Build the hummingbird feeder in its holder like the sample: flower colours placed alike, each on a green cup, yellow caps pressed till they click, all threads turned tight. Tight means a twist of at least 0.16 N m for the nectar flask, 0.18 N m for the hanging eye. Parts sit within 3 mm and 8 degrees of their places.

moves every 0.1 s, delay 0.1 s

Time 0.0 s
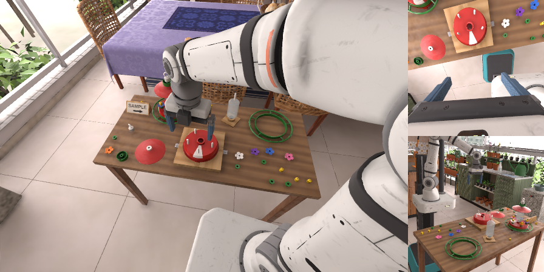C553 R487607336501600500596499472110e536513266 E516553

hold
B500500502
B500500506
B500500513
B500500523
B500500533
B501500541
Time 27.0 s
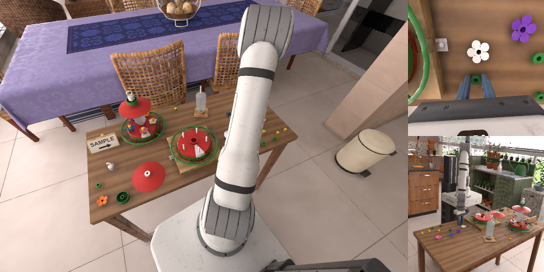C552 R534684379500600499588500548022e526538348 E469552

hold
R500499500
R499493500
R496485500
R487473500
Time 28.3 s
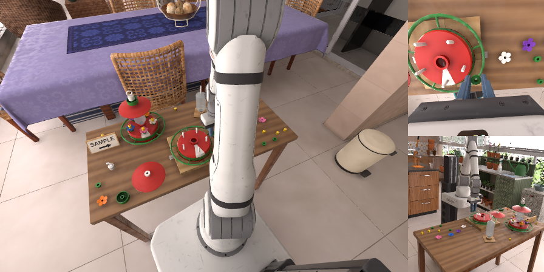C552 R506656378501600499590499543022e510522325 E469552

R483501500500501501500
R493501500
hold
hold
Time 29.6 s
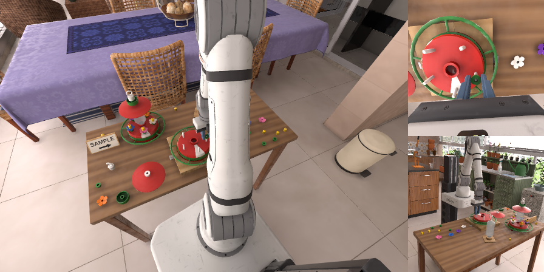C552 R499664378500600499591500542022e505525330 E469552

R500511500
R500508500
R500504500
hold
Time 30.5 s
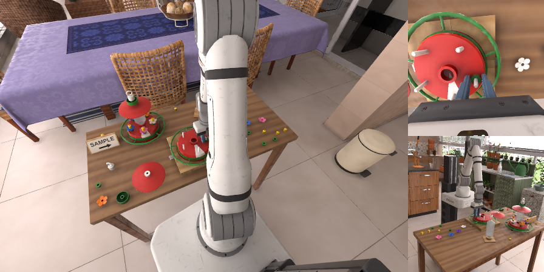C552 R499669378500600499591500542029e505527335 E469552

R500496500
R500490500
R501484500
R503477500
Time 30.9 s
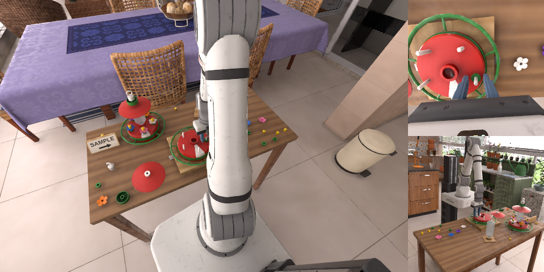C552 R499665378500600499591500542032e505525331 E469552

R507474502500501500503
R517480508500502500500
R529490514500502500500
R540503519500503500500
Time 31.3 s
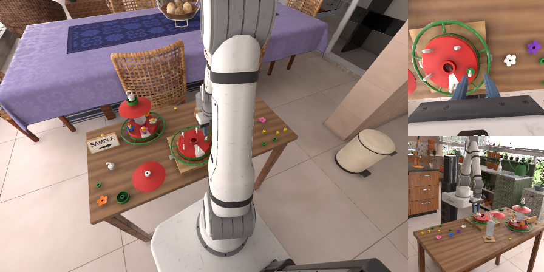C552 R505657380500600500592500540035e508522326 E469552

R546511521500504500500
R549516521500504499500
R549517521500503499500
R549518521500503499500
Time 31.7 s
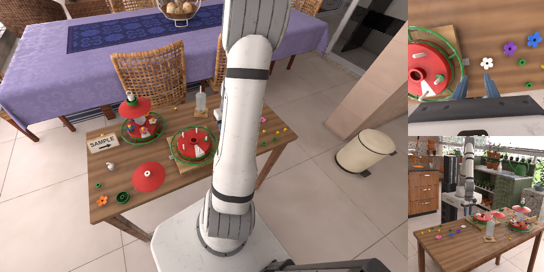C552 R524662389500600499593500536035e516526333 E469552

R549519522500504499500
R549519522501504499500
R547518522501503500500
R542516519500503500500
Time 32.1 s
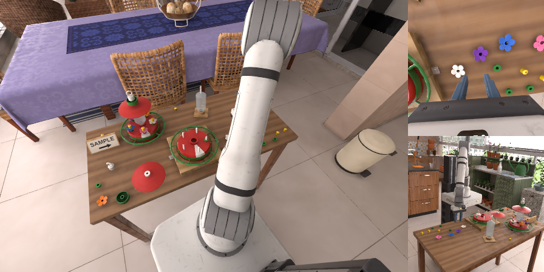C552 R544670398500600500595500531035e527535343 E469552

R536514516500503499500
R525509511
R515505507501501499500
R507502504
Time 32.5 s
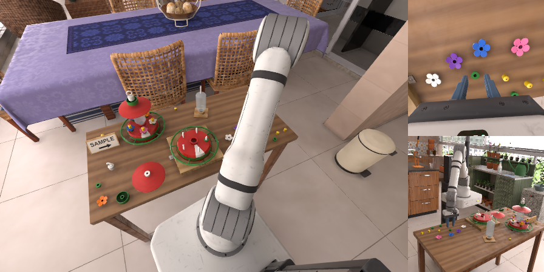C552 R557675404500600499596500528035e536542350 E469552

R502501501
hold
hold
R499502498500497500500
R497504496500493500500
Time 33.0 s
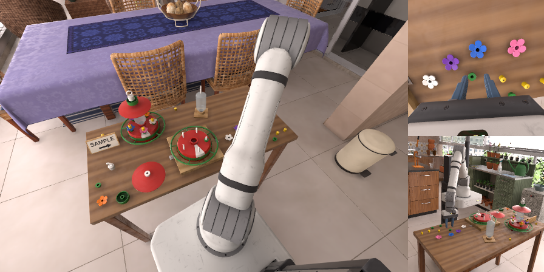C552 R558675405500600500596500527035e537543350 E469552

R496508493500489500500
R495511492500488500500
R497511494500491500500
R498509497
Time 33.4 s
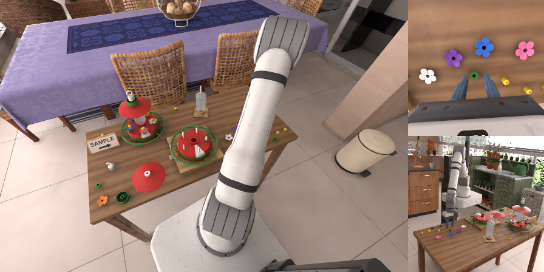C552 R557678402500600500592500540035e537544351 E469552

R500510500500499500500
R500512500
R500511500
R500506500500500500465
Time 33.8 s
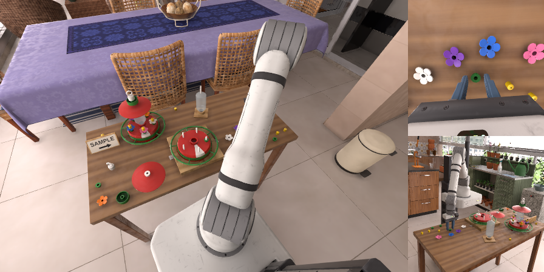C552 R557683401500600500590500544035e538546353 E469552

R500502500
R500501500
hold
hold
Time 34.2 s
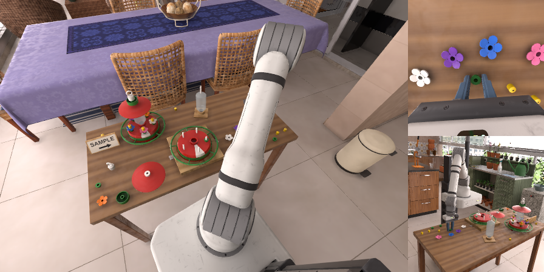C552 R557685401500600500590500544023e538547354 E469552

hold
R500499500
R498494499
R494488497
R483483492
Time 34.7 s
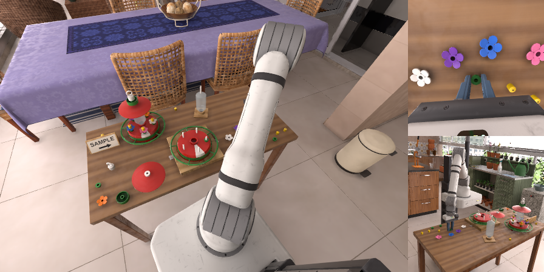C552 R556684401500600500590500544022e538547353 E469552

R472480487
R462479484
R456480483
R453480484
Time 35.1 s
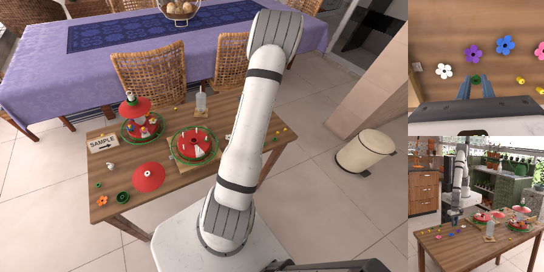C552 R546676397501600500590499544022e531539348 E469552

R452480486499501501500
R452480489
R451481492
R451481495
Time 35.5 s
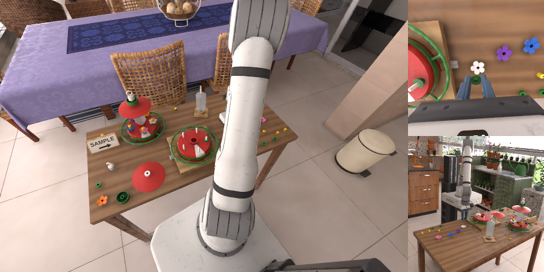C552 R523666390501600500590500543022e516529338 E469552

R450480497
R450480500500501501500
R451482502
R456489504
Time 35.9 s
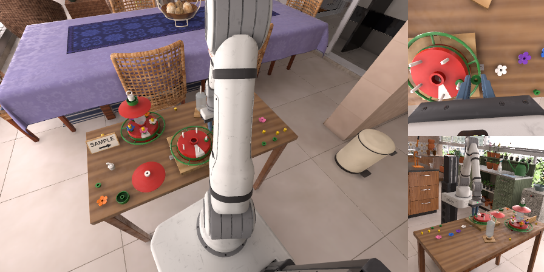C552 R505659389501600500591499542022e508526333 E469552

R463496505
R474500504
R484502503
R493502501
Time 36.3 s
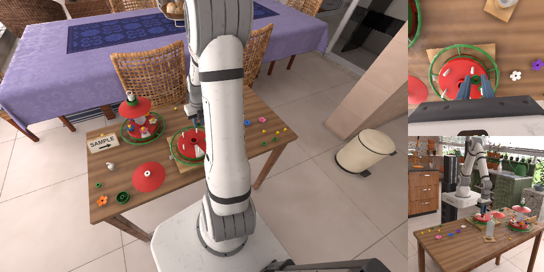C552 R489656391501600500591500542022e501526332 E469552

hold
hold
hold
R501505500
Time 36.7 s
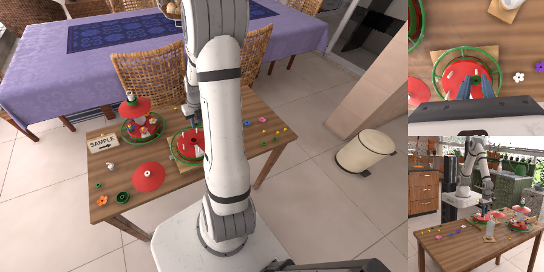C552 R487657391500600500591500542022e500526333 E469552

R501510500
R501511500
R500509500
R500511500
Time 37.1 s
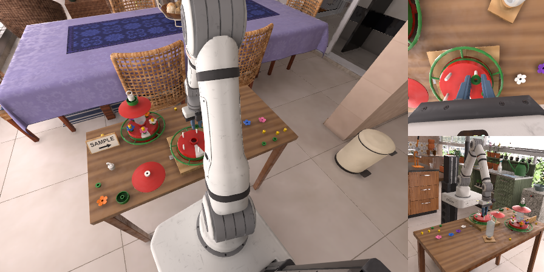C552 R488661391500600500591500542022e500528335 E469552

R500514500
R501516500
R501514500
R500511500
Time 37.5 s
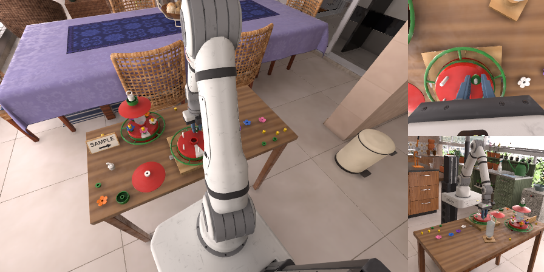C552 R488666391500600499591500542022e499530339 E469552

R500508500
R500504500
hold
hold
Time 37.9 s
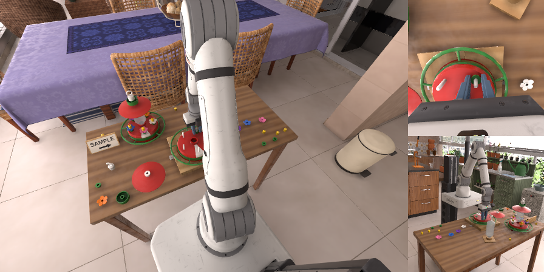C552 R488669391500600500591500542022e498532341 E469552

R500500500500500500510
R500499500
R500498500
R500496500
R500490500
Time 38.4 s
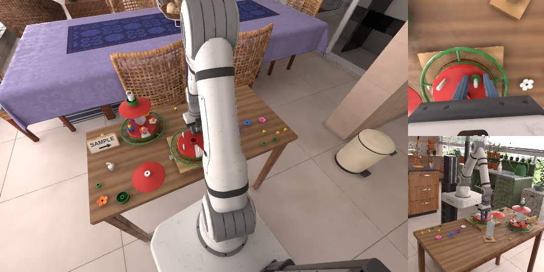C552 R488669391500600500591500542032e499532341 E469552

R500484500
R502477499
R507473499500500500503
R518478499
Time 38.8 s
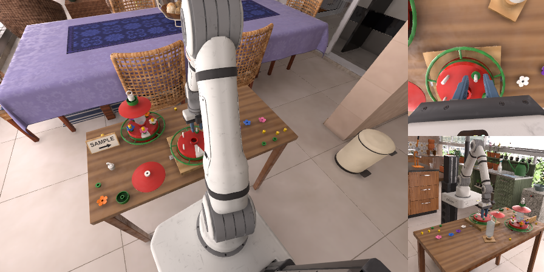C552 R488661391500600500591500542032e501527334 E469552

R530489498
R543500498
R551506498
R554510497
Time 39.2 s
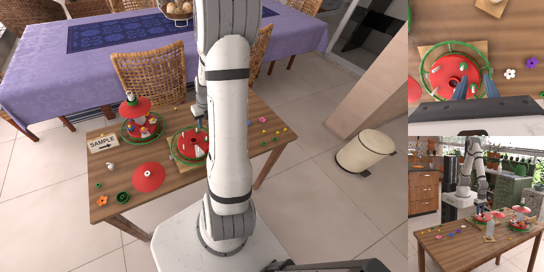C552 R500657390500600500591500542035e506526332 E469552

R554512497
R554513497
R554513497
R554514497
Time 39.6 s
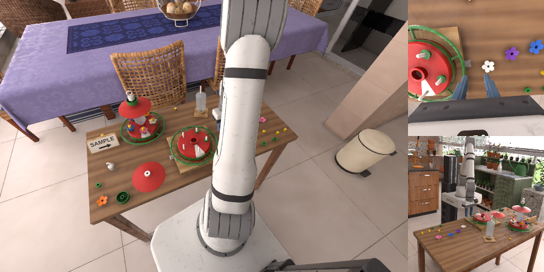C552 R522662389499600499591501542035e517527335 E469552

R554514498
R554514498
R554513498
R554513497
